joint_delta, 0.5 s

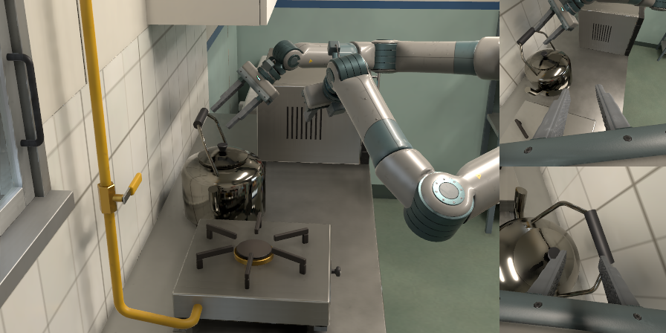R joints 78 38 -71 76 -115 50 -29, 901 -234 1146, 71 29 -64, 69 -46 56, 58. L joints 75 44 -51 110 -81 69 -2, 617 82 1278, 22 -76 -61, -92 -37 12, 46. Torso joints 816. Camera 596 1648 1845, 11 -90 -41, -99 -11 -1

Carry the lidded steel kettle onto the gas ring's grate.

R533485475421574442126500 L471374435312361396517500
